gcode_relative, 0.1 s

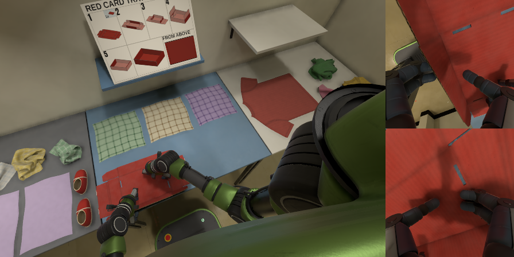R 406 23 3, 2 2 -100, -47 -88 -3, 34, tips 0 -26 129, 12 25 131, -12 25 131. L 305 162 29, 13 -6 -99, 88 -46 14, 44, tips 0 31 129, 12 -30 131, -12 -30 131. Base. Camera 88 -28 940, 46 -21 -86, -41 -91 0

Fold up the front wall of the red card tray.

T1 G91 G1 X0.0 Y0.0 Z0.0 A0.0 B0.0 C0.0 S52.1
T2 G91 G1 X0.0 Y0.0 Z0.0 A0.0 B0.0 C0.0 S44.1
